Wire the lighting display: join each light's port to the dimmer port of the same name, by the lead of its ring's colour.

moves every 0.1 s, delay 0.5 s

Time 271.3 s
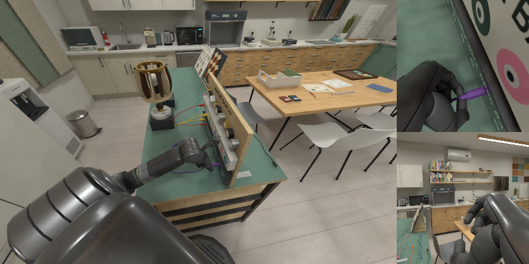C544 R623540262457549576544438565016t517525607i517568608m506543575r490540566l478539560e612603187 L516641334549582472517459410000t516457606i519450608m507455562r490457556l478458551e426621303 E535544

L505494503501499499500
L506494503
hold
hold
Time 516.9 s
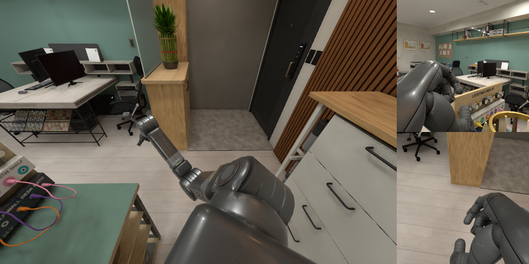C538 R423623385448585493516517597015t517526606i517568608m506543574r490540566l478539560e496621322 L383537174491548587574561473010t517471607i518436608m506457574r490460566l479461560e416604140 E439538

E524501
E549501
E577502
E605502
E630503
E650503
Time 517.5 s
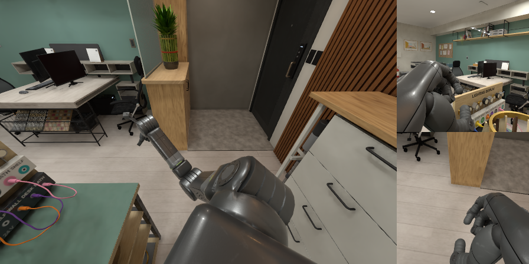C538 R425623386448585494517517597015t517526606i517568608m506543574r490540566l478539560e497621322 L383537176492548587574561473010t517471607i518436608m506457574r490460566l479461560e415604141 E440538

E664503
E672503
E675503
E669504
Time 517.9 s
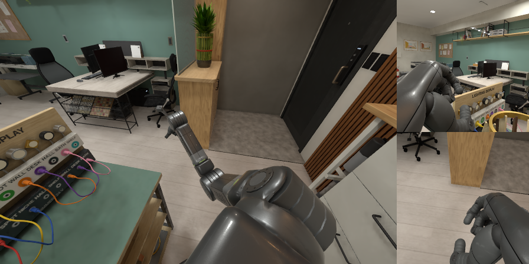C539 R480623401449585511548517586015t517526606i517568608m506543574r490540566l478539560e528621318 L372536216521548585561561450010t517471607i518436608m506457574r490460566l479461560e391604173 E459538

E658504
E641503
E618502
E592502
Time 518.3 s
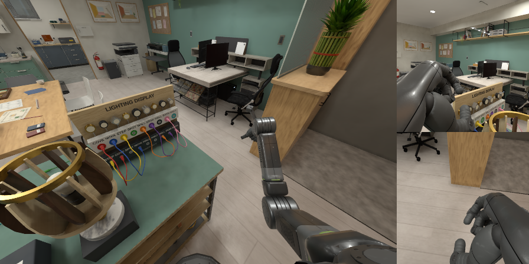C540 R595623374468585542592517536015t517526606i517568608m506543574r490540566l478539560e578621279 L393536300570548552515561423010t517471607i518436608m506457574r490460566l479461560e381604255 E498539

E562501
hold
hold
hold
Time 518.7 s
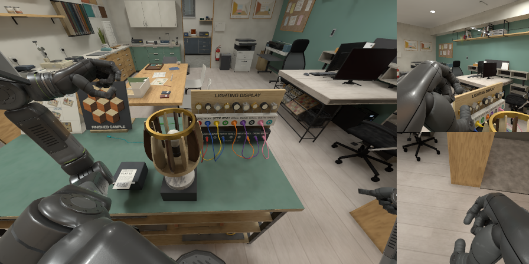C541 R664622284500585553594517472015t517526606i517568608m506543574r490540566l478539560e593621220 L460536350588548498464561430010t517471607i518436608m506457574r490460566l479461560e422603322 E536540

hold
hold
hold
hold
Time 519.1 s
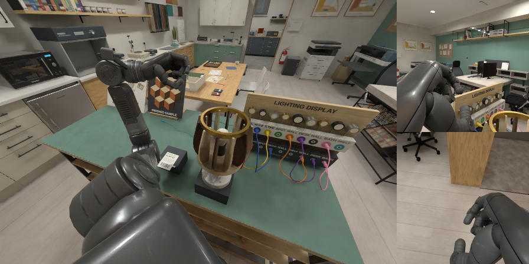C541 R673622239514585551584517448015t517526606i517568608m506543574r490540566l478539560e587621195 L493536356584548475447561442010t517471607i518436608m506457574r490460566l479461560e450603339 E552540

L502509503499499502500t500503500i499496500
L505521508498498504500
L508535514498497506500
L510543518497496508500i500499500
L510548520497496509500
L510549520496496510500
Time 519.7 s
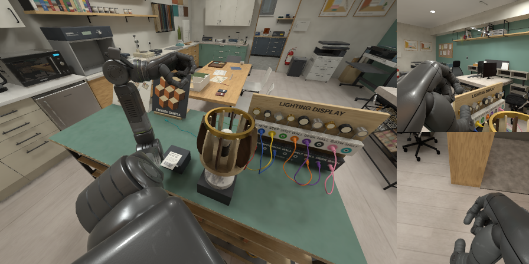C541 R673622237514585551583517447015t517526606i517568608m506543574r490540566l478539560e587621195 L495537357583549474446561442010t517471607i518435608m506457574r490460566l479461560e451604339 E552540

L510549520497496510500
L511548520497496510500
L511548520497496509500
L511548520496496509500e502512486
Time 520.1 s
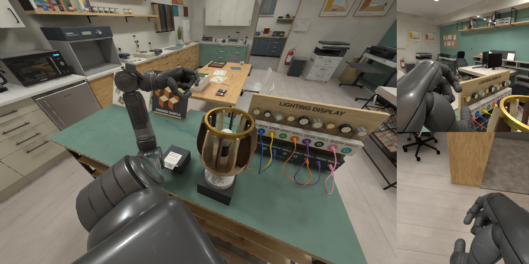C541 R673622237514585551583517447015t517526606i517568608m506543574r490540566l478539560e586621195 L498553364579556476444553437014t517474607i517432608m506457574r490460566l479461560e452612333 E552540

L510548520496496509500e502510487
L510549520497497510500e501508489
L510548520497497510500
L510549520497497510500
